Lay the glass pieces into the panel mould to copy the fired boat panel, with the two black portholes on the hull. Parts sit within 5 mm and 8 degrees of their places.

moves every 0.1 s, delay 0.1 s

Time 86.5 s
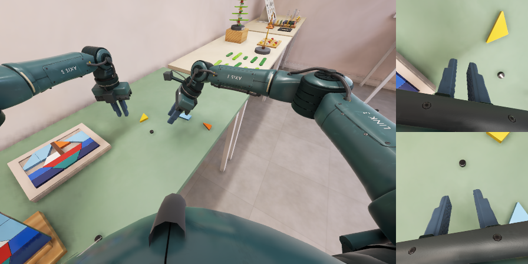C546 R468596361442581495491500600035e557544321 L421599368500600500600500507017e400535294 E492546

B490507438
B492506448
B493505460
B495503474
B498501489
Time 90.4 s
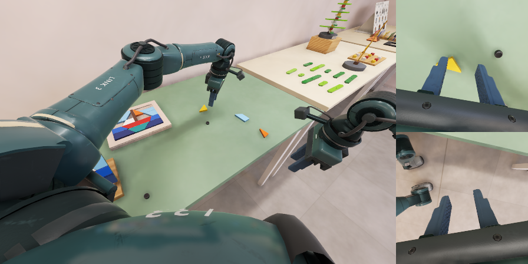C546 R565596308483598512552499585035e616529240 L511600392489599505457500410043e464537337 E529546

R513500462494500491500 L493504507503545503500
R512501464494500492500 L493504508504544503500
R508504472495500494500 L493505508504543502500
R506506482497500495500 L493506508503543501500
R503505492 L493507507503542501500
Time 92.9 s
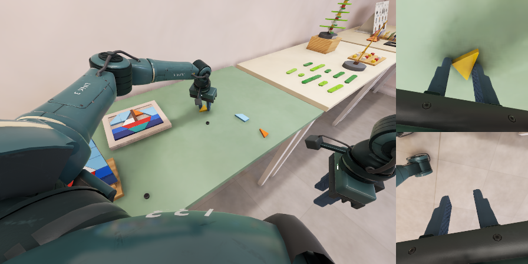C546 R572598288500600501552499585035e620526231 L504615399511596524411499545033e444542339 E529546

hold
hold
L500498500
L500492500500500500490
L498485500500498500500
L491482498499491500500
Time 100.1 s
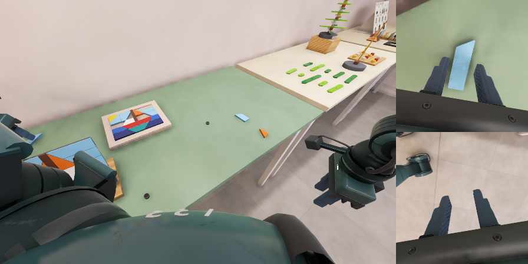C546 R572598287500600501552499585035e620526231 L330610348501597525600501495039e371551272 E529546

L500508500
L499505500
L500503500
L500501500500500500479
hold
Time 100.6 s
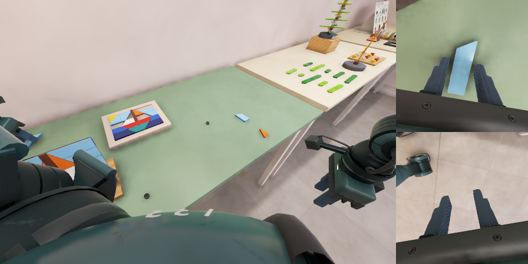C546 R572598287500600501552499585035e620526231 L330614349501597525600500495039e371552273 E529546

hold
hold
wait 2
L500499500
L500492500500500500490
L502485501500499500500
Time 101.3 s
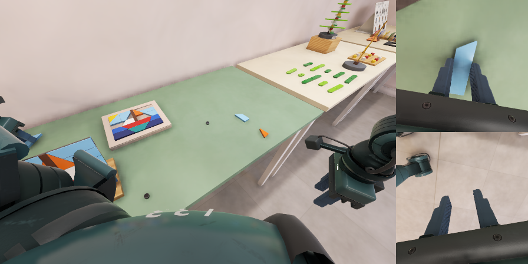C546 R572598287500600501552499585035e620526231 L330613348501597526600500495026e371552273 E529546

L509483504500494500500
L517485508500489500500e499498492
L527487513500483500500e499499493
L534489517500479500500e499497498
L538491519500477500500e500495501
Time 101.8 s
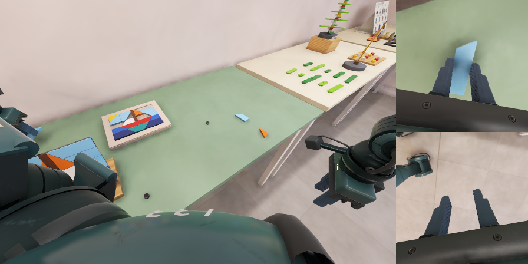C546 R572598287500600501552499585035e620526231 L337606352497597526599501510026e371550270 E529546

L539493519500476500500e500494508
L539494519500475499500e501495513
L540494520500474499500e502494519
L541495520500474500500e504495523
L543497520500473500500
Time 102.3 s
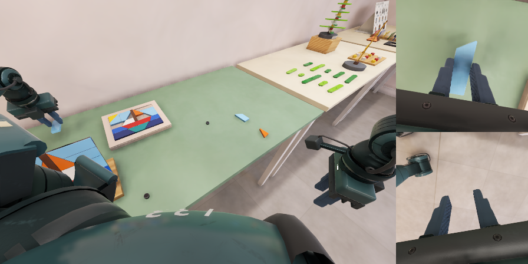C546 R572598287500600501552499585035e620526231 L357602362486597522586500551026e371547275 E529546

L543497521501472500500
L544498522500472500500
L546498523500472499500
L547498523500470499500
L547499522500470500500
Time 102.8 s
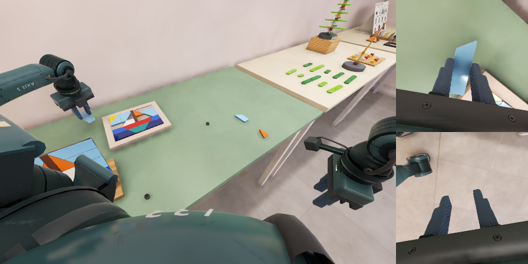C546 R572599287500600501552499585035e620526231 L381602373477596513551500586026e376542293 E529546

L549500523501469500500
L550500524501468500500
L552501525501468499500
L552503525501468499500
L550504524500468500500
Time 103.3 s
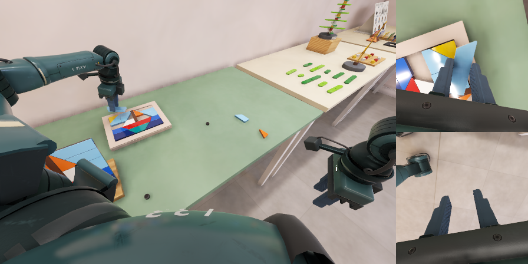C546 R572599287500600501552499585035e620526231 L407602385473596500496499600026e393537317 E529546

L544505522500472500500
L536507517501478500500
L524508511501485499500
L515507507501491499500
L507504504500496500500
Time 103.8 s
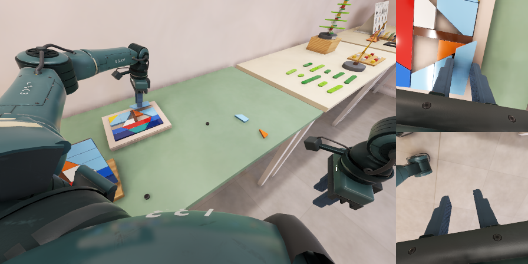C546 R572599287500600501552499585035e619526231 L428605395476596488452499588026e415538332 E529546

L502502502500499500500
hold
hold
L500501500498500499500
L500502500495500497500
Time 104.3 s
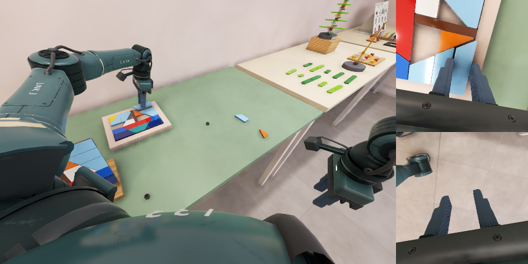C546 R572599287500600501552499585035e620526231 L430606396477597488449499586026e418539333 E529546

L500503500495501497500
L500503500496501498500
L500506500
L500508500
L500507500
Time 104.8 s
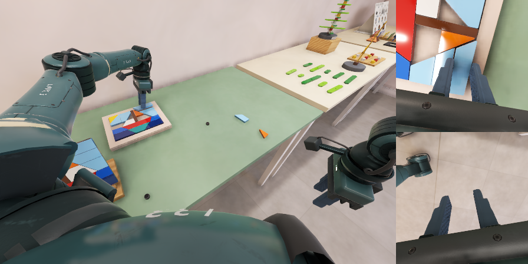C546 R572599287500600501552499585035e620526231 L430608396481596481450507586026e422541335 E529546

hold
hold
L500500500500500500510
L500500500500500500505
L500499500
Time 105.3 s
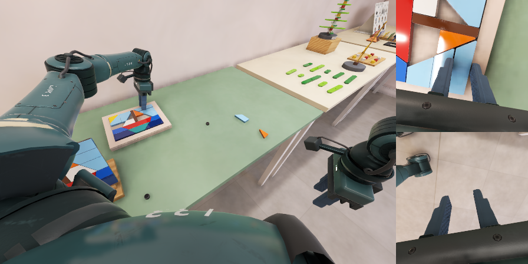C546 R572599287500600501552499585035e620526231 L430610396481596481450507586032e422542335 E529546

L500492500
L502485499500501500506
L513484496500505500500
L527486492500511500500
L542490489500518501500
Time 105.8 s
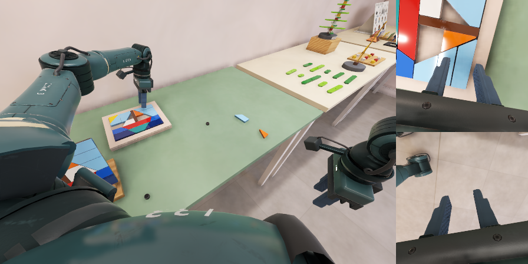C546 R572599287500600501552499585035e620526231 L432605395480596482452507588037e421540335 E529546

L553492486501522500500
L559495484501524500500e512492504
L561497483501526500500e518493506
L561498483500526500500e524495507
L562499483500526500500e527496506
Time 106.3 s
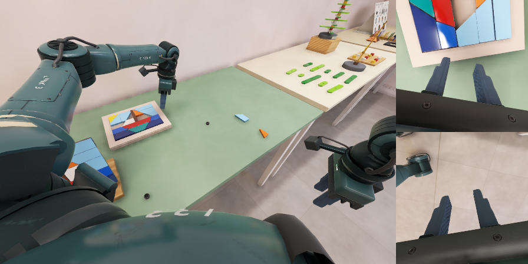C546 R572598287500600501552499585035e620526231 L459601388474596492490505599037e425535336 E529546

L562500483501526500500e532497507
L562500483501526500500e533498505
L563500482501526499500e536498504
L563501482500526499500
L564501483501527499500
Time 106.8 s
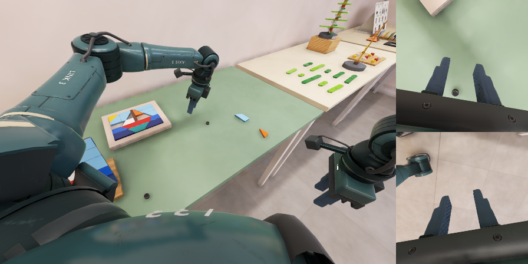C546 R572598287500600501552499585035e620526231 L492601378474596506537504593037e442533339 E529546

L562502483501526499500
L563504482501526499500
L564504482501527499500
L563504483500527499500
L564505482500527499500
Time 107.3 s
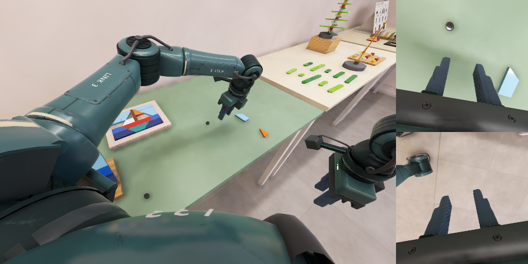C546 R572598287500600501552499585035e619525231 L525602368481596519577503564037e465534337 E529546

L562507483501526499500
L560507483501525498500
L551508486500522498500
L541509489500517499500
L527509493501512499500
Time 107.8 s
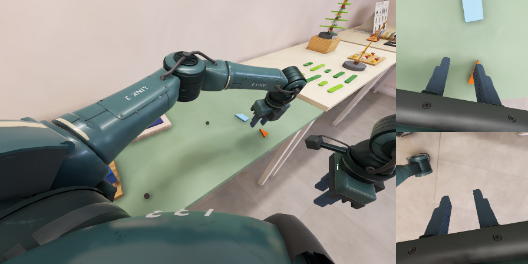C546 R572598287500600501552499585035e619525231 L557605359493597525597501523037e489539327 E529546

L517508495501507499500
L507505499500503499500
L502502500
hold
hold
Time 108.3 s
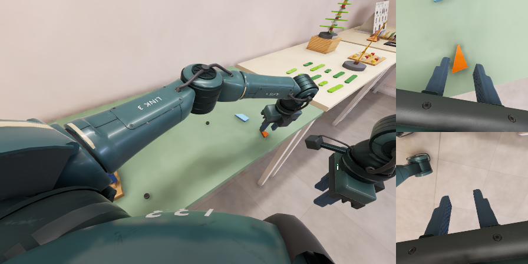C546 R572598287500600501552499585035e620525231 L565608357497597526599500511037e496542322 E529546

L500505500
L500510500
L500513500500501500500
L501511501
L500509500
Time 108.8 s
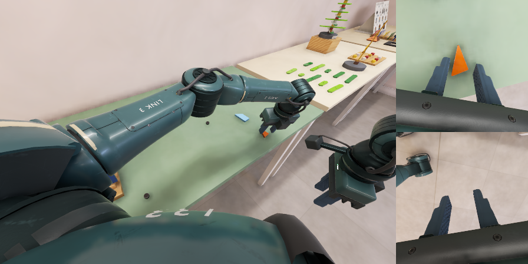C546 R572598287500600501552499585035e620525231 L565612357497597526600500510037e497544321 E529546

L500505500
L500502500
L500501500500500500479
hold
hold
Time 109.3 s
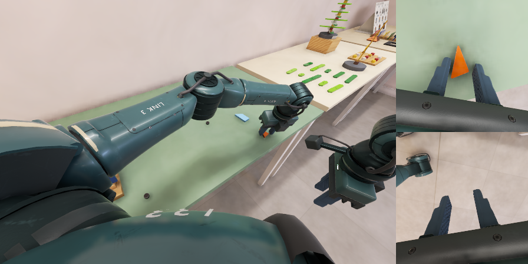C546 R572598287500600501552499585035e620525231 L566614357497597526600500510030e497546321 E529546

hold
L500498500
L500492500
L498485500
L488482502500500500490
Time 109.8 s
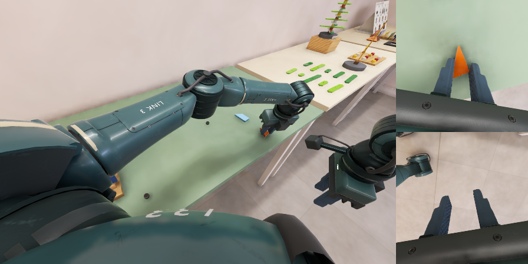C546 R572598287500600501552499585035e619525231 L565612357497597526600500510023e497545321 E529546

L475484504
L459486507500501500500
L447488508500502500500
L439490510500502500500e436481525
L434492510500502501500
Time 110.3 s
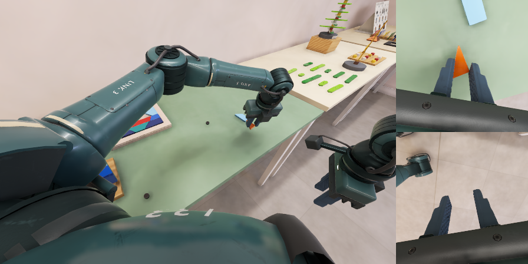C546 R572598287500600501552499585035e620526231 L547605360499596526600499508023e478537333 E529546

L430494511499502501500
L429495511499503501500
L430496511
L431496511500502501500
L430498511500503501500
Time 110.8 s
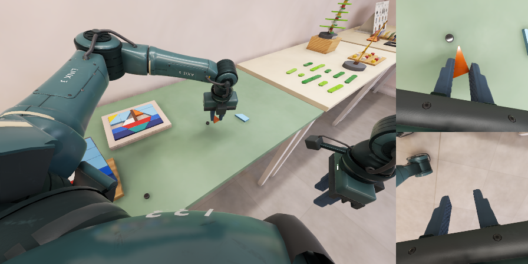C546 R572598287500600501552499585035e620526231 L510601366499597526600500504023e442532339 E529546

L430498510500503501500e438498483
L430499510500502500500
L431499510500502500500
L429501511499502501500
L430501511499502501500
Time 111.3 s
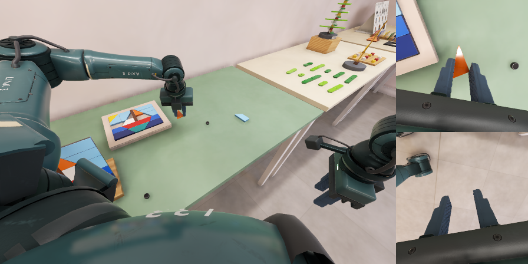C546 R572598287500600501552499585035e620526231 L474601371501596526600500499023e409532329 E529546

L431502510500502500500
L431502510500503500500
L433504509
L440505509500502501500
L448506508
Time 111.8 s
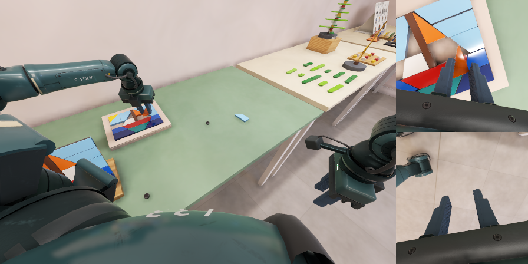C546 R572598287500600501552499585035e620526231 L438602377501597525600500495023e387538311 E529546

L459506506500502500500
L472507504
L483507502
L492505501
hold
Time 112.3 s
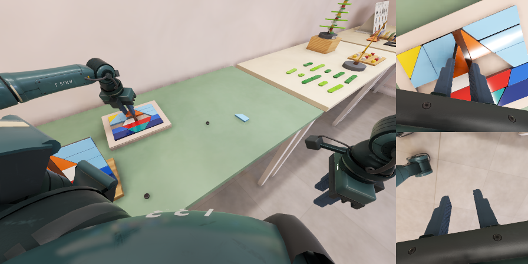C546 R572598287500600501552499585035e620526231 L421605379502597525600500493023e381540303 E529546

hold
L500500500
hold
L500501500
L500503499
L499504499
L499505499
L499505500
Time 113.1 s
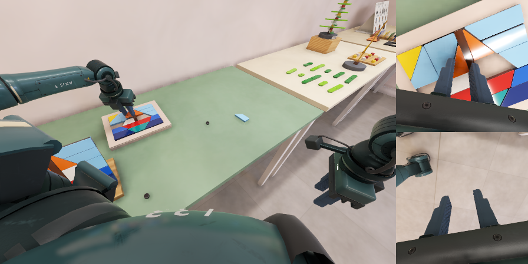C546 R572598287500600501552499585035e620526231 L421607379502597525600500493023e381540303 E529546

L500506500
L500504500
L500502500
hold
L500500501501500500510
